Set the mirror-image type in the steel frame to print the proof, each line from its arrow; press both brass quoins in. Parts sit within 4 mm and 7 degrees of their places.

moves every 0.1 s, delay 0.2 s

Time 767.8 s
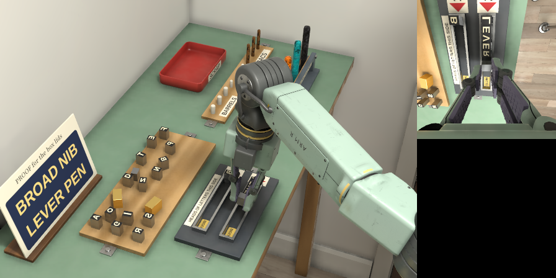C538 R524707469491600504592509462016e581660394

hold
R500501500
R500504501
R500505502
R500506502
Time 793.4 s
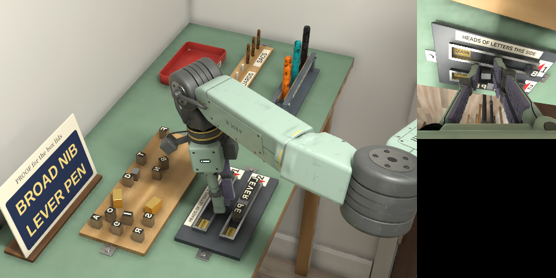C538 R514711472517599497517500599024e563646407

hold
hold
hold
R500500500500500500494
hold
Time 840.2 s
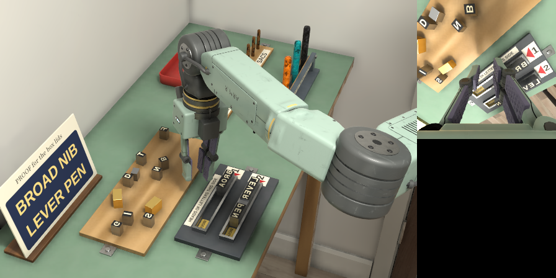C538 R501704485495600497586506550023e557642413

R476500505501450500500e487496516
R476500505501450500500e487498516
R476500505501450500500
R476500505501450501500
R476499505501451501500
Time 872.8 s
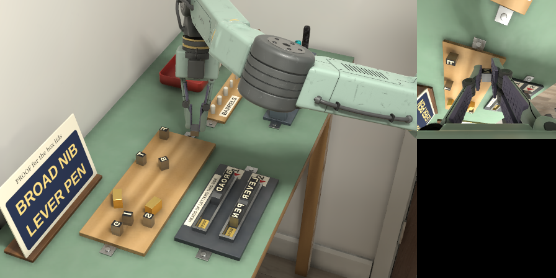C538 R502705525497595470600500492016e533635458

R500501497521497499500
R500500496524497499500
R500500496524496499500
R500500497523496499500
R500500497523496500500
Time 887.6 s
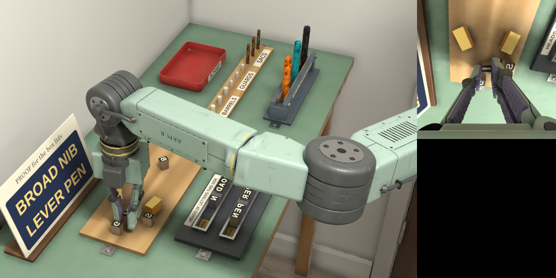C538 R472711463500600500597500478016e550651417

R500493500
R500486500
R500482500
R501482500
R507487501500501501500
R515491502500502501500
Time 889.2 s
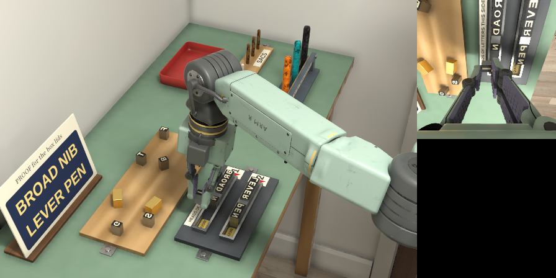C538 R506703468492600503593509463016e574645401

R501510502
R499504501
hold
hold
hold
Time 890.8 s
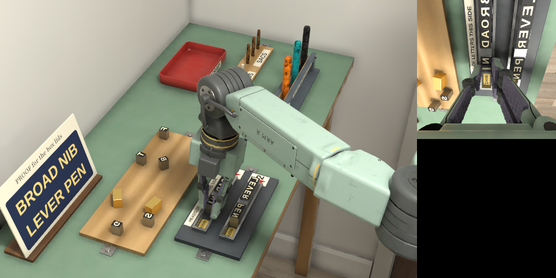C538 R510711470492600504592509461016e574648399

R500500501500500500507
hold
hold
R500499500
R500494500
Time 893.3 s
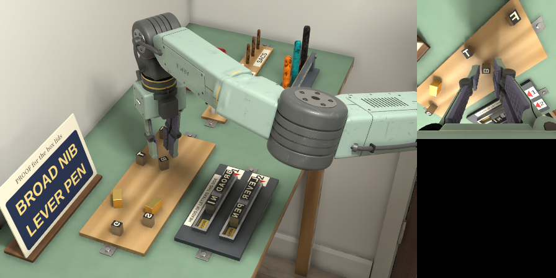C538 R486707504500600500588500547023e541641432

R500504500500501500490
hold
R500500500500500500500
hold
hold
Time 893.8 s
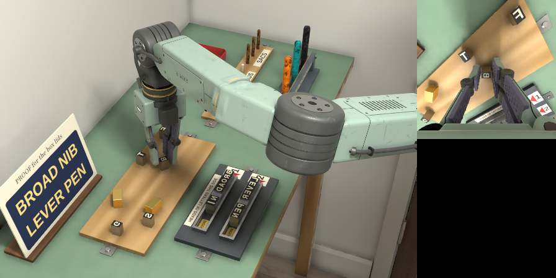C538 R486711504500600500589500546017e541643432

R500500499500500500496
R500499499
R500493500
R500486500
R500482500
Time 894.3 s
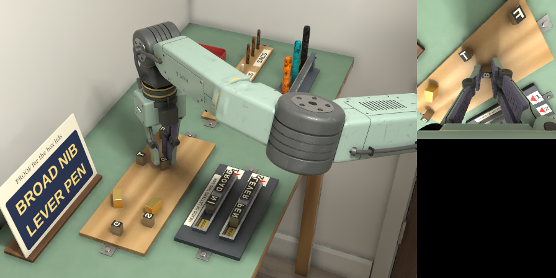C538 R486711504500600500589500546016e541642432

R500483499500499500500
R502487496500493500500
R505492491499484500500
R509496483499471501500
R512498476499460501500e514499480
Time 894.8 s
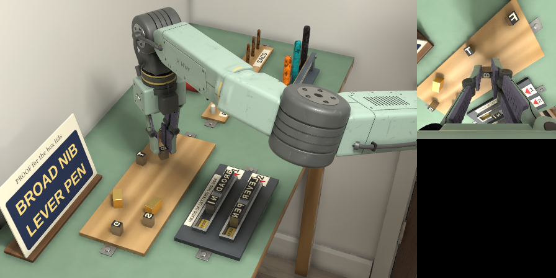C538 R486703503500600500586500552016e543638431

R514500473499454501500e515505477
R514501473499453500500e516499480
R515500473498453500500e516500481
R514499473498454500500e515503482
R514500473498453499500e516498484
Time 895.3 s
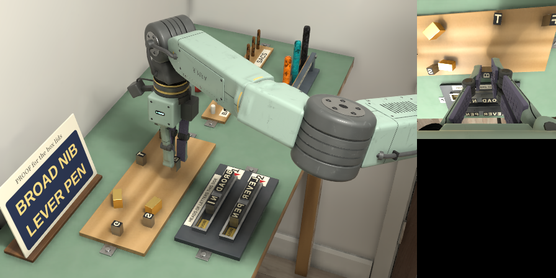C538 R493702490499600497528503596016e552637421

R514500473498454499500e516499484
R515500474498454499500e516504483
R514501473498453499500e518501484
R514500473499454498500e520493487
R514500474499455498500e521492487
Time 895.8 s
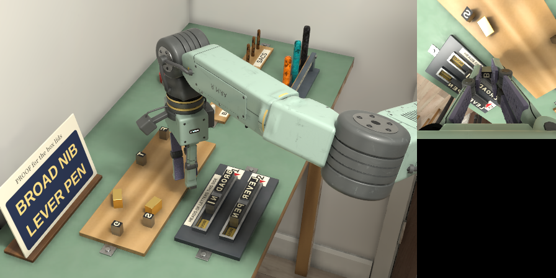C538 R500702478502600495456506590016e559638413

R511502480499464499500e515502488
R507506487499476499500e508513489
R504511494499488499500e502516492
R503513499e499510497
R502510501e499504499
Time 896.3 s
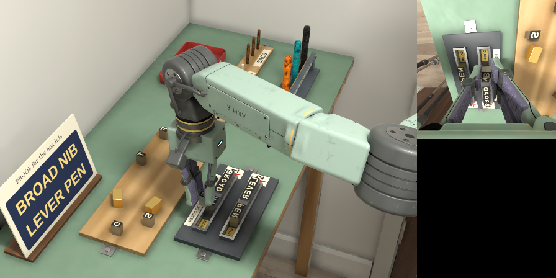C538 R506703467507600497410508542016e567638407

R500504501
hold
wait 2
R501502500
R501504500
R501506500
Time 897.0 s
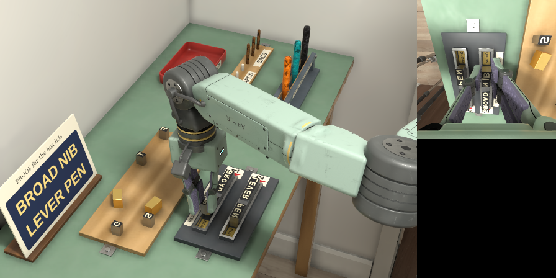C538 R506707466508600496408509539016e567641406

R501506501
R501505501
R501504501
R501503502
R501501502
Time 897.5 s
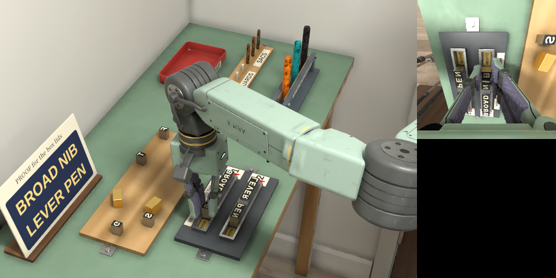C538 R507710467508600496408509539016e566642406

hold
hold
R500500500500500500510
R500500500500500500507
hold
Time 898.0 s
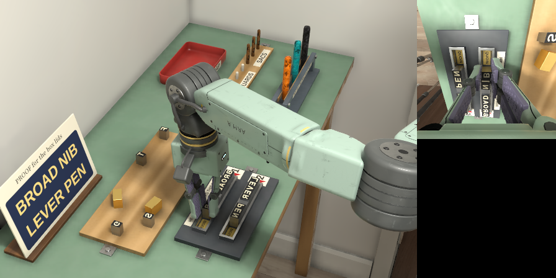C538 R507711467508600496408509539016e566642406

hold
R500499500
R500493500
R499487500
R493484501501501501500
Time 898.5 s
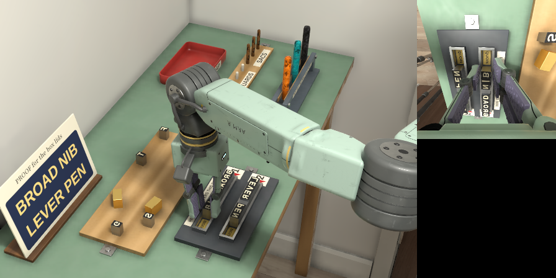C538 R507710467508600496408509539023e566642406

R485485502501503502500
R473491504501506502500
R463497506501509503500
R458500506502510504500
R458501506502510504500
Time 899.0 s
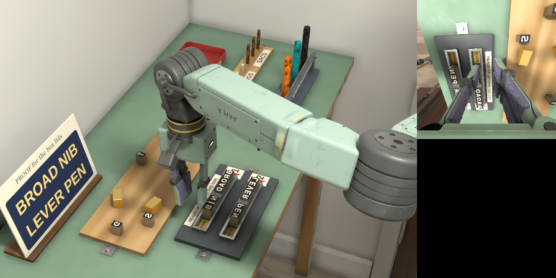C538 R499704468506600497410506544023e564640408

R466503504502507503500
R477506503501505503500
R489505501
hold
hold
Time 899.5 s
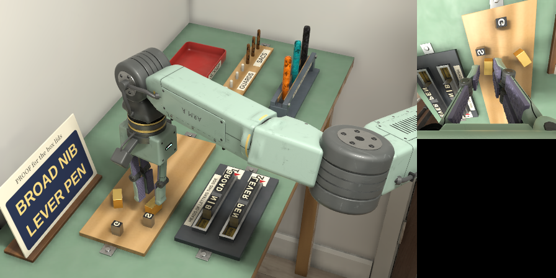C538 R483705470500600500417500556023e554644415

hold
R500504500
R500509501
R500515501
R500516500
R500511500
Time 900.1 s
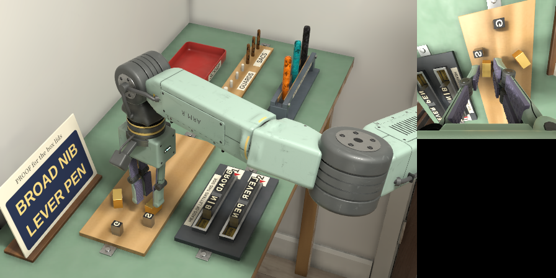C538 R482707471500600500417500556023e554645415

R500504500
hold
R500500500500499500485
R500500500
hold
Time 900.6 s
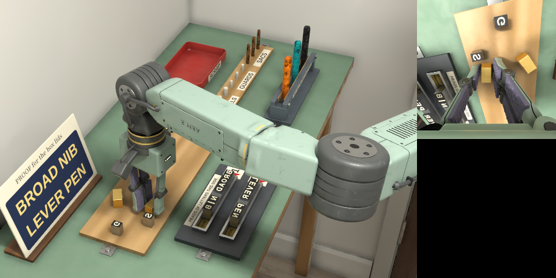C538 R482712471500600500417500556023e553647415

hold
hold
hold
hold
hold
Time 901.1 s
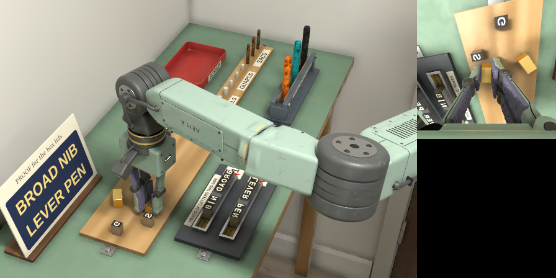C538 R482712471500600500416500555016e553647415

R500499500
R500493500
R500486500
R500482500
R501482499
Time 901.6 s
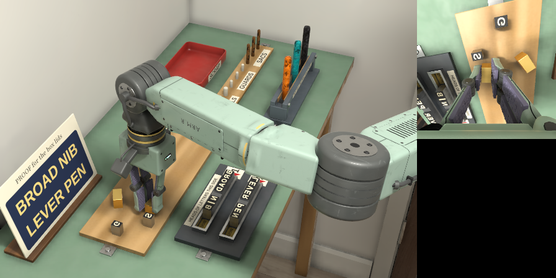C538 R482710471500600500416500555016e554647415

R507486497500499500500
R514491494500497500500
R525496489500494500500
R534499484501492499500e528499477
R538500482501491499500
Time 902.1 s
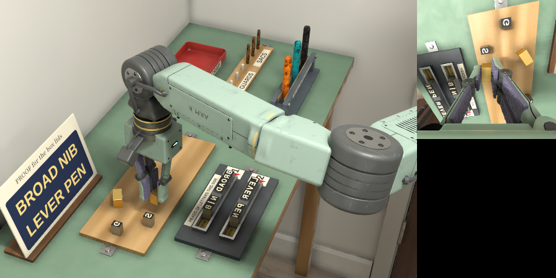C538 R486703469499600500415500553016e556642413

R538500483500491499500
R530502487500493499500
R521506491500495499500
R510511497
R503514501
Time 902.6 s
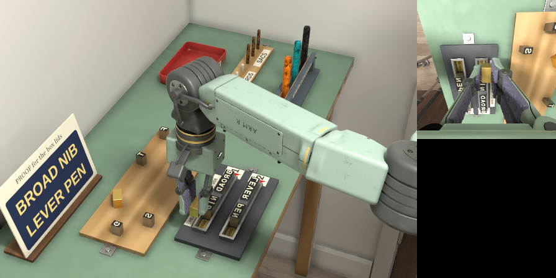C538 R504704461499600500408499540016e572641403

R501510502
hold
hold
hold
hold
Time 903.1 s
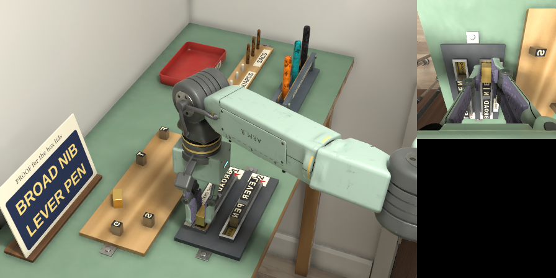C538 R505708461500600500408500539016e573642401

R500501501
R500503502
R501505501
R500505500
R500505500
R500504500
hold
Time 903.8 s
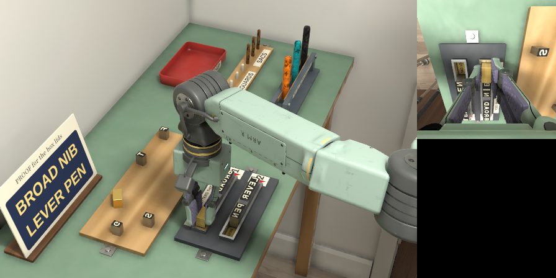C538 R505710462500600500408500539016e573643401

hold
hold
R500502501
R500504501
R500507500
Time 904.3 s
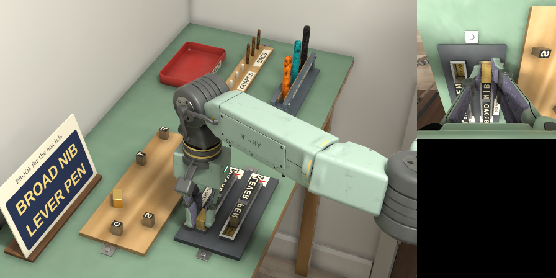C538 R505711462500600500408500539016e573644401

R500509500
R500512500
R500515500
R500516500
R500517500
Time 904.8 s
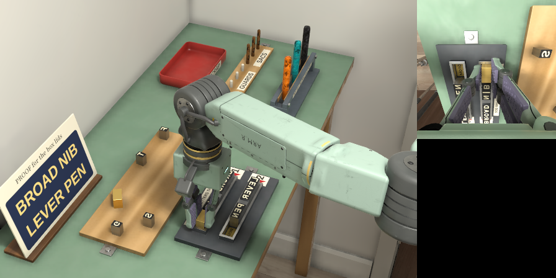C538 R505711462499600500408499539016e573644401

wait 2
R500510501
R500504501
R500501501
R500499501
R500498501
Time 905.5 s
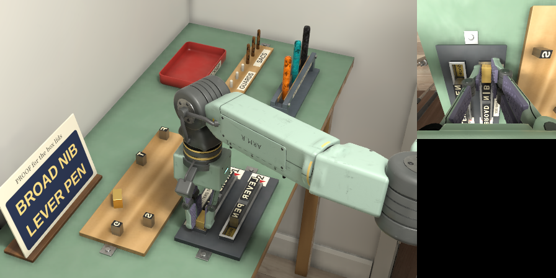C538 R505712461499600500408499539016e573644401

hold
hold
R500500500500500500500
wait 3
R500500500500500500510
R500500500500500500507
hold
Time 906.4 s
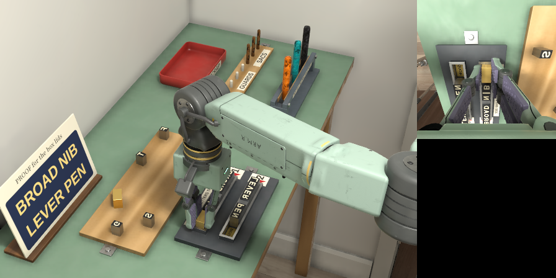C538 R505712461500600500408500539016e573644401

hold
R500497500
R500490500
R497484502500498500500
R490482504500495500500
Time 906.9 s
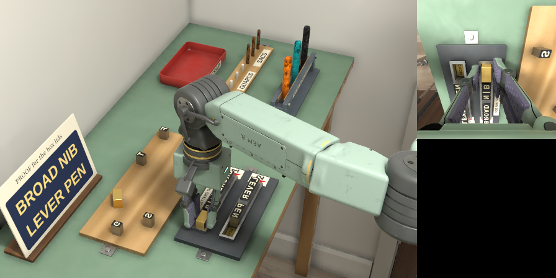C538 R505711462500600500408500539023e573643401

R479484508500492500500
R465492513500487500500
R454497517500482500500
R451500518500480500500
R450500518500480500500
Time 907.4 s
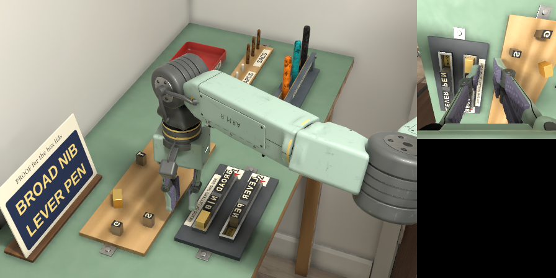C538 R495704465500600500403500525023e567640406

R451501518500481500500
R455502516500482501500
R465504512499486501500
R478505507499491501500
R490504504
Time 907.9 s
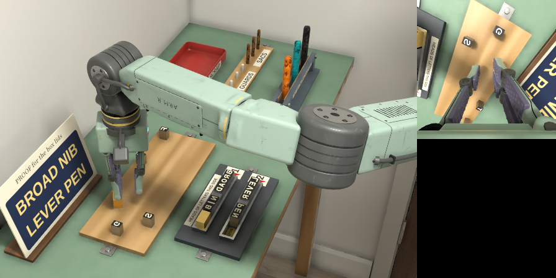C538 R470704474501600500400501491023e547641424

hold
hold
hold
R501505499500499501500
R501510499
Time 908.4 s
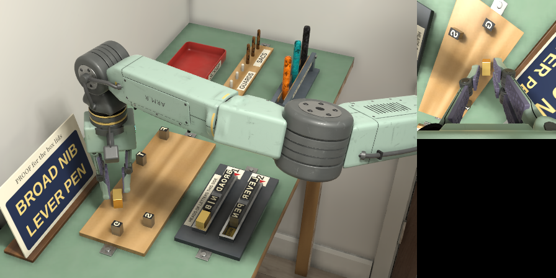C538 R466705476500600500401500486023e543642428

R500515500
R499515501
R500511500
hold
hold
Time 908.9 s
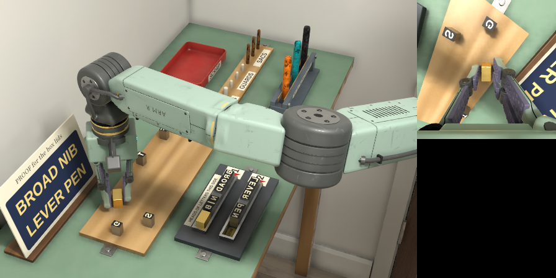C538 R466711475500600500401500485023e543645427

hold
R500500500500500500485
hold
hold
hold
hold
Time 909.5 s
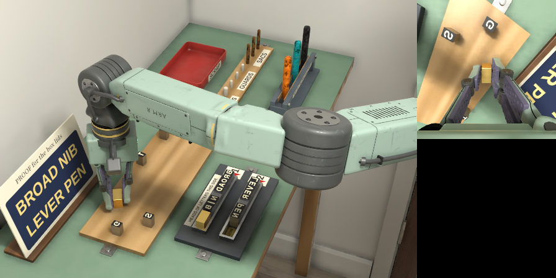C538 R467711475499600500401499485017e543645427

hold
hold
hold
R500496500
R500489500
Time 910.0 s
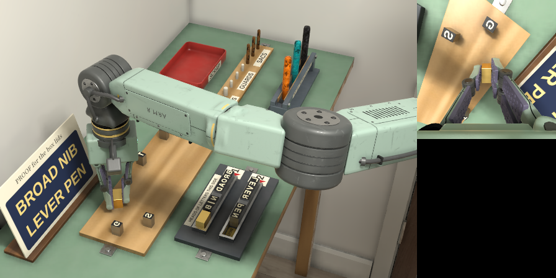C538 R467711475499600500401499485016e543645427

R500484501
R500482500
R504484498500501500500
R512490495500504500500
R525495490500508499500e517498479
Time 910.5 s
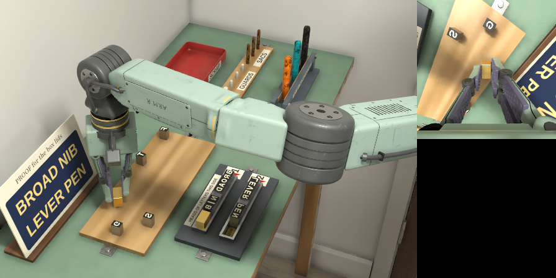C538 R467706475499600500401499485017e544642428

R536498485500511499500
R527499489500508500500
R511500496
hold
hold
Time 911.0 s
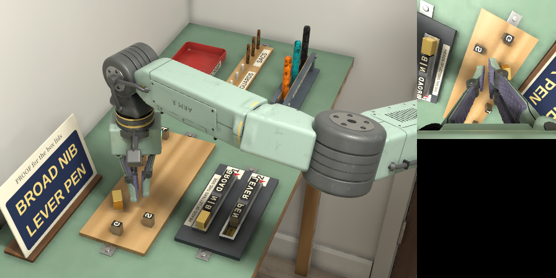C538 R478703471499600500400499497006e552640418

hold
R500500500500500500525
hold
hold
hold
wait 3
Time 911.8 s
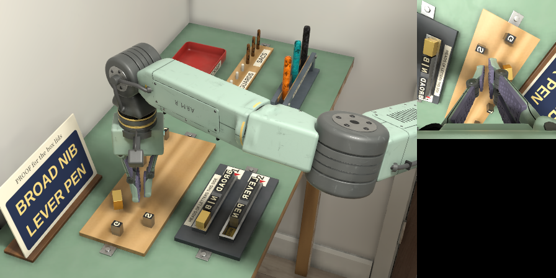C538 R479703471499600500400499498007e553640418

hold
hold
hold
hold
hold
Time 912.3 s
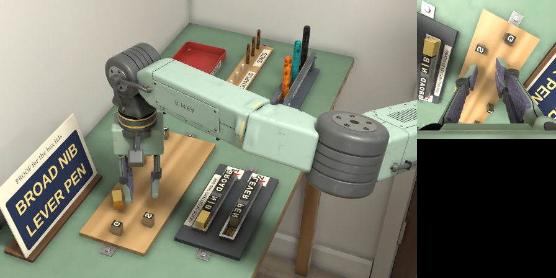C538 R479703471499600500400499498031e553640418

R477504508500491500492
R458508515500483500500
R466508513500486500500
R487503505
hold
hold
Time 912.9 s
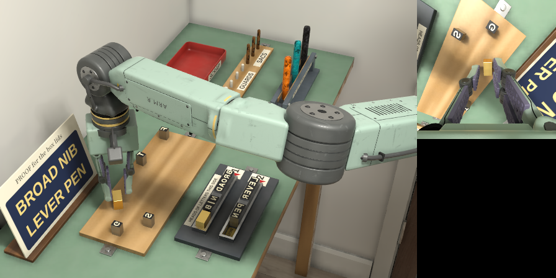C538 R467706475500600500402500482023e544642427

hold
hold
hold
R499505499500498500500
R499510499500496500500
R499515499
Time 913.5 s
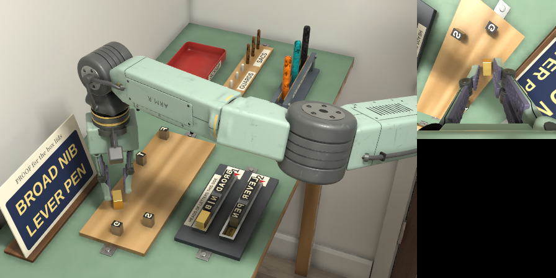C538 R467705475499600500402499481023e544642427

R500515500
R500511500
hold
R500501500
R500500500500500500485
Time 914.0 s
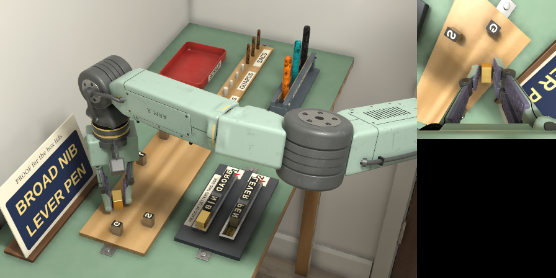C538 R467712474499600500402499478023e544645427

hold
hold
hold
hold
hold
